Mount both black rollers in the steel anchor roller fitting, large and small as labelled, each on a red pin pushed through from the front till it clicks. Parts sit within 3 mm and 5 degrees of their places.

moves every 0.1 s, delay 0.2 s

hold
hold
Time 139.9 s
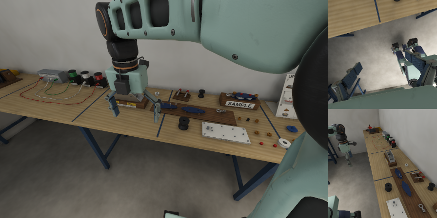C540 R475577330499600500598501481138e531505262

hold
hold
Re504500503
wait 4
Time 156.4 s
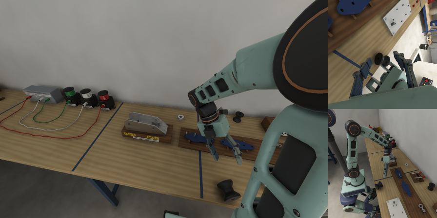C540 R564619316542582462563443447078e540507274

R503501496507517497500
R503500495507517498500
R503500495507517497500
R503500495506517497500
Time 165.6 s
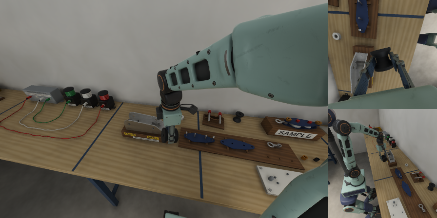C540 R502611342501599513523512404050e535504260

R472497520506482495500
R472497520506482495500
R472496520507482495500
R472496520507483495500
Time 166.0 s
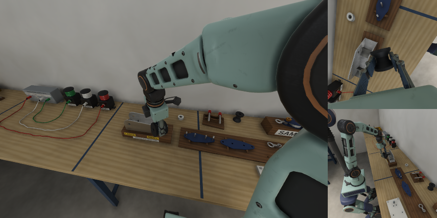C540 R489609351504597523552518416050e532506268

R472497520506483494500
R472497520506483493500
R472496520506483493500
R472496520506483493500
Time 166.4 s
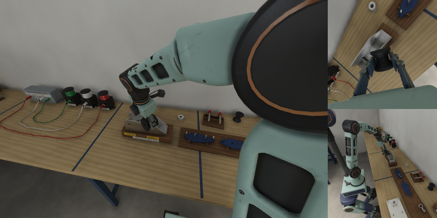C540 R478608359506595532571519432050e527508275

R473497520505483492500
R472497520505483491500
R472496520505484491500
R473496519506484491500
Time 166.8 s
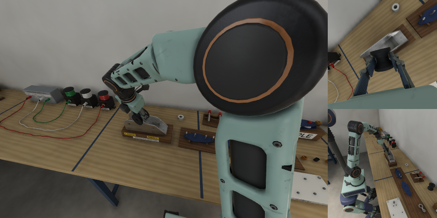C540 R466607368508591541588513454050e521512283

R474497518505485492500
R477497516504487493500
R482498513504490494500
R488498509503493496500
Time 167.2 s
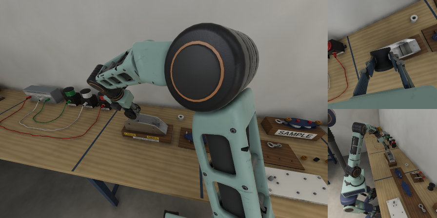C540 R454606376509587549597503476050e514518290

R493498504501495497500
R498498502501498499500
hold
R500500500
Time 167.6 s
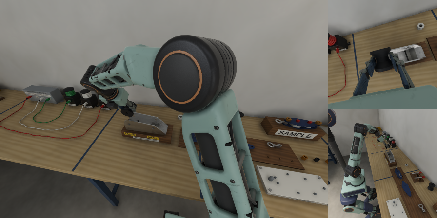C540 R451605378510585552598500482050e511519292

hold
R500500500499500500500
R500501499496500500500
R500503500493500501500
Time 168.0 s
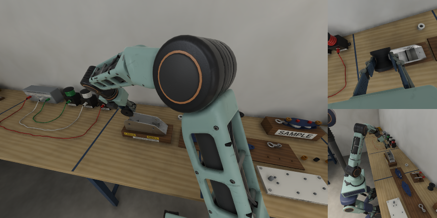C540 R451605378509586551598500482050e511519292

R500506501493500501500
R500507500494499501500
R499507499
R499507498
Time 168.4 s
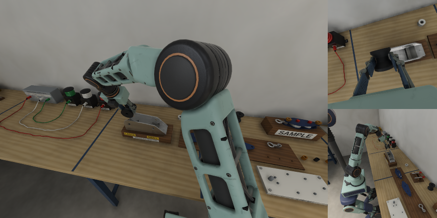C540 R451607378508590543598499482050e512522296

R499507498
R500506498
R500506499498501500500
R500505500496500501500
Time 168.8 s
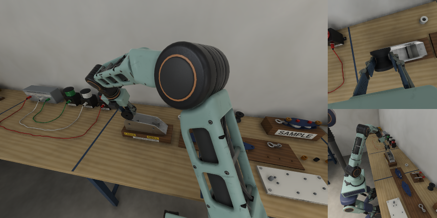C540 R451611378508590543598500483050e511522296

R500506501493500502500
R501506503490500502500
R500510503489500501500
R500515503493500501500
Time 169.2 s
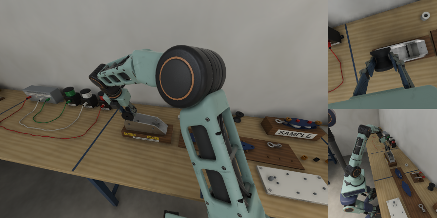C540 R451613379506594533598500482050e512525301

R500519501497500501500
R500521500
R500520500
R500517500
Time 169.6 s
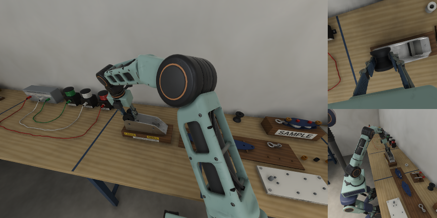C540 R451621380505596526598500482050e511529306

R500511499
R500506500
R500502500
hold
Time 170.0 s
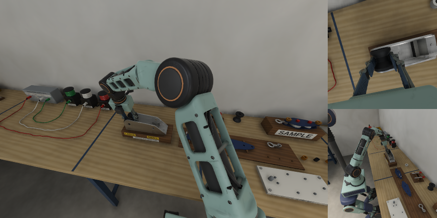C540 R451626380505596526598500482050e510531307

hold
R500501500500500500525
hold
hold
hold
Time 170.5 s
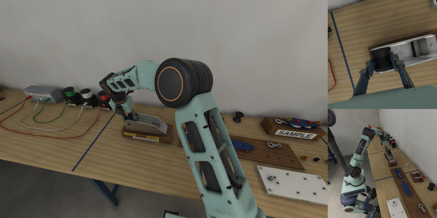C540 R451627380505596526598500482056e510531307

hold
hold
R500498500
R500495500
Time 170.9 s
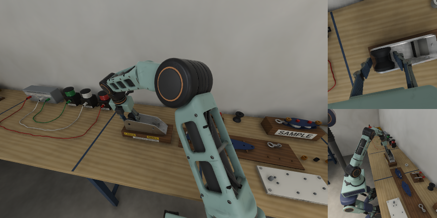C540 R451627380505596526598500482075e510531307

R500489500
R500483500
R502478500500501500500
R507475502501503501500
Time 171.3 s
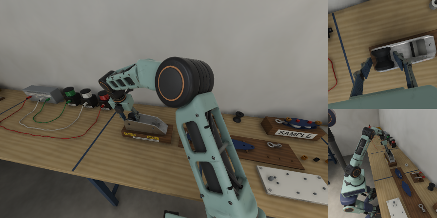C540 R451622380505596526598500482075e511530306

R515478504503506502500
R523483505504509504500
R530490507504512505484
R537496510505514506500
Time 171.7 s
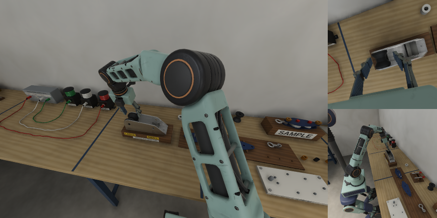C540 R457613381504596529597504474075e515524302

R541500511506515507500
R542500510506516508500
R542500510506516508500
R541501510506516508500
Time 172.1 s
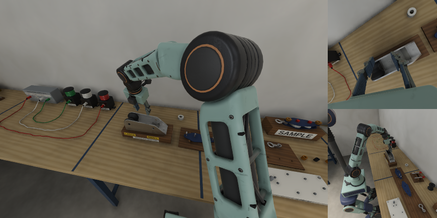C540 R476612386501593538586519452059e524518295

R542501510506516509500
R542501510505516509500
R542501510505515509500
R542501510506515510500
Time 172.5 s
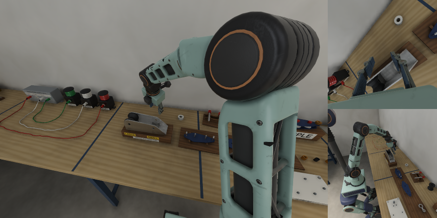C540 R492613390499590544571532437059e530513289

R542501510506515510500
R541501510505515510500
R542502510505515511500
R543501510505514511500
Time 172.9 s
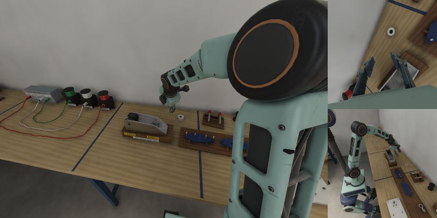C540 R512613395496585553546548426059e535511285

R543500510505514511500
R542501510505514512500
R541502509505514512500
R542501508504514512500
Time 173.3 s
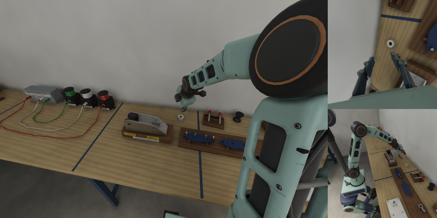C540 R531614400493579560520560423059e543511284

R541501505504513513500
R542501502505513513500
R541501498504512513500
R540501494504512514500
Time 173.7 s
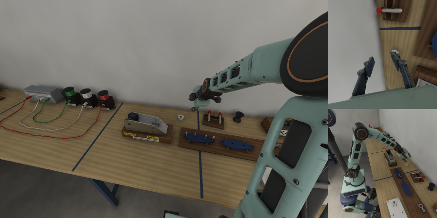C540 R547614402492575566496566425059e555512283

R542501491504512514500
R543500490504512514500
R542500489504512515500
R542500489504512515500
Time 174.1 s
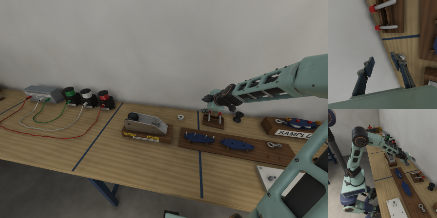C540 R564614398489569572469566432059e574515276

R542500489504511515500
R541501489504510515500
R542501489504510516500
R541500489503510516500
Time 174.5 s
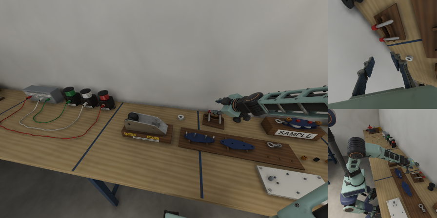C540 R583614394487561578444560443059e594524265

R541501490503510516500e533529472
R540502491503509516500
R540506491503509517500
R537509493503509517500
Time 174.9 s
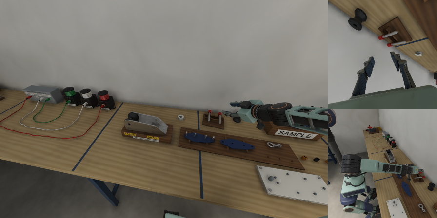C540 R601614389485554583423546455059e608536253

R536515496503509517500
R535521499503508516500
R533525500502507517500
R531526501502507516500
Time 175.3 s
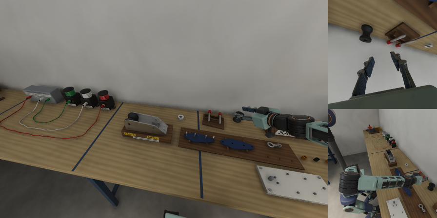C540 R619621387482545587408523469059e619552247

R527524501502507515500
R523520501502505512500
R517514501501504509500
R511509501501503506500
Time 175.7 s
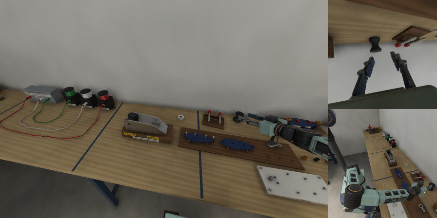C540 R630629387480539590403506476059e625568246

R505504500
hold
R500500500
hold
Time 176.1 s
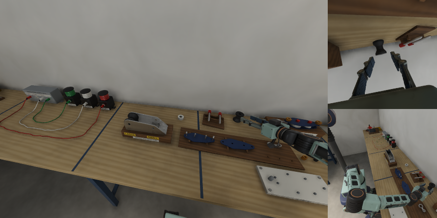C540 R633632387481537591402500479059e626572246

hold
R500502502
R501505505500500501500
R501511510
R500514513
R499516517
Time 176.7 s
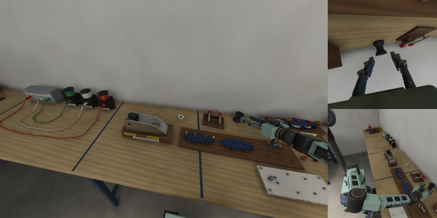C540 R633634389480537591402500479059e627574248

R499515518
R497513519
R496511519
R496509517
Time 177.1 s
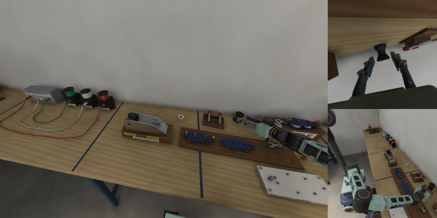C540 R633640396480537591402500479059e628580256

R497507514
R498505509
R499503505
R500501503
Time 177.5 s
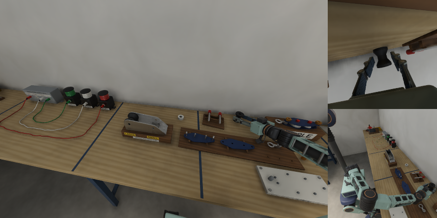C540 R631644403480537591402500479059e628583261

R500500501
hold
R500500499499500500460
R500500500499500500460
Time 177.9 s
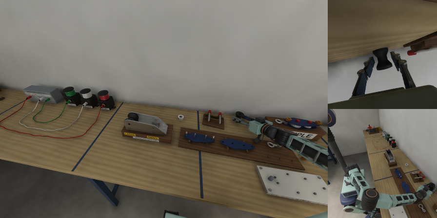C540 R631644404480537591402500479059e628583262

R500500500500500500460
R500500500500500500460
R500500500500500500460
hold
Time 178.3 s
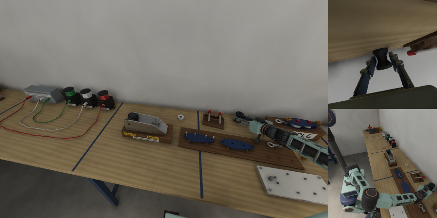C540 R631644404480537591402500479040e627583262

hold
hold
hold
Re499495502
Re497488505
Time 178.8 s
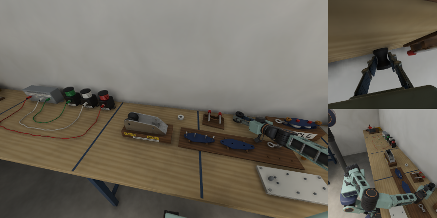C540 R631644404480538591402500479039e627583262

Re496485508
R501501499e495482510
Re494481511
Re493481512
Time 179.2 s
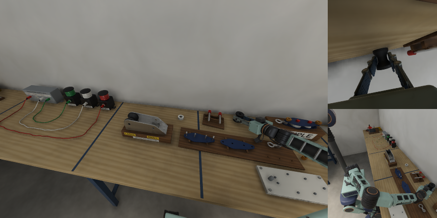C540 R631644404480537591402500479039e626578265

Re492480514
Re491480516
R501500500e489479518
Re487478520
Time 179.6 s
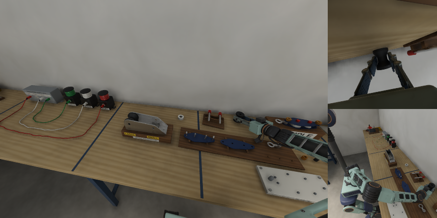C540 R631644404480537591402500479039e623570271

Re486479521
R500500500e484480522
Re482481524
R500500500e481483525
